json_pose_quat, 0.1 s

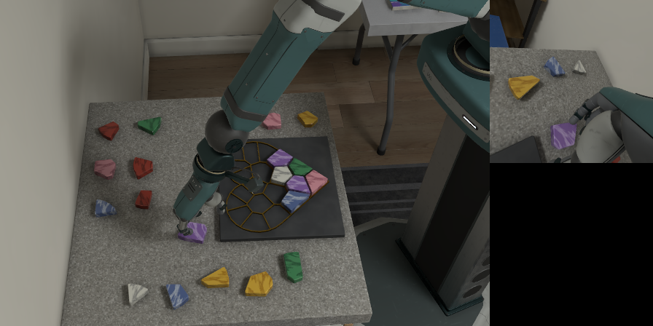R 634 -11 58, -25 -12 -96, 96 14 -26, 39, tips 15 10 124, 15 84 125, 6 44 74. Base. Camera 830 651 1063, -25 -59 -77, -92 39 0
{"arm": {"position": [0.634, -0.011, 0.058], "rotation": [0.056, -0.645, -0.751, 0.126], "gripper": 0.039, "thumb": [0.015, 0.010, 0.124], "index": [0.015, 0.084, 0.125], "middle": [0.006, 0.044, 0.074]}, "base": [0.000, 0.000, 0.000]}

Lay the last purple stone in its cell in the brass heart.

{"arm": {"position": [0.640, -0.016, 0.057], "rotation": [0.082, -0.758, -0.646, 0.036]}}
